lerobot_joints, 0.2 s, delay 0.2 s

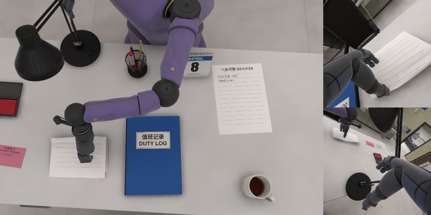R joints 153 11 -81 113 -80 97 -77, 413 16 260, 0 0 -100, 100 0 0, 83, tips 17 -11 104, 26 92 107, 7 92 107. L joints 110 40 -86 72 61 -93 82, 717 355 53, -11 -11 -99, -59 -79 15, 69, tips 17 1 105, 26 -83 107, 7 -83 107. Torso joints 122. Camera 619 648 1090, -19 -20 -96, -74 67 0
{"right_j1.pos": 152.6, "right_j2.pos": 11.0, "right_j3.pos": -80.8, "right_j4.pos": 113.0, "right_j5.pos": -79.7, "right_j6.pos": 97.1, "right_j7.pos": -76.8, "right_grip.pos": 100, "right_thumb_x.pos": 16.7, "right_thumb_y.pos": -10.8, "right_thumb_z.pos": 104.2, "right_index_x.pos": 26.3, "right_index_y.pos": 91.7, "right_index_z.pos": 106.6, "right_middle_x.pos": 7.2, "right_middle_y.pos": 91.7, "right_middle_z.pos": 106.6, "left_j1.pos": 110.5, "left_j2.pos": 40.0, "left_j3.pos": -85.9, "left_j4.pos": 71.8, "left_j5.pos": 61.1, "left_j6.pos": -93.0, "left_j7.pos": 82.5, "left_grip.pos": 83, "left_thumb_x.pos": 16.8, "left_thumb_y.pos": 1.4, "left_thumb_z.pos": 105.5, "left_index_x.pos": 26.3, "left_index_y.pos": -83.0, "left_index_z.pos": 106.5, "left_middle_x.pos": 7.2, "left_middle_y.pos": -83.0, "left_middle_z.pos": 106.5, "t1.pos": 121.8}

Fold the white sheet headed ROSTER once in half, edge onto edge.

{"right_j1.pos": 152.6, "right_j2.pos": 11.0, "right_j3.pos": -80.8, "right_j4.pos": 113.0, "right_j5.pos": -79.7, "right_j6.pos": 97.0, "right_j7.pos": -76.8, "right_grip.pos": 100, "right_thumb_x.pos": 16.7, "right_thumb_y.pos": -10.8, "right_thumb_z.pos": 104.2, "right_index_x.pos": 26.3, "right_index_y.pos": 91.7, "right_index_z.pos": 106.6, "right_middle_x.pos": 7.2, "right_middle_y.pos": 91.7, "right_middle_z.pos": 106.6, "left_j1.pos": 111.0, "left_j2.pos": 43.0, "left_j3.pos": -89.4, "left_j4.pos": 72.4, "left_j5.pos": 55.7, "left_j6.pos": -98.0, "left_j7.pos": 92.3, "left_grip.pos": 80, "left_thumb_x.pos": 16.7, "left_thumb_y.pos": 1.3, "left_thumb_z.pos": 105.0, "left_index_x.pos": 26.3, "left_index_y.pos": -80.7, "left_index_z.pos": 106.5, "left_middle_x.pos": 7.2, "left_middle_y.pos": -80.7, "left_middle_z.pos": 106.5, "t1.pos": 121.9}
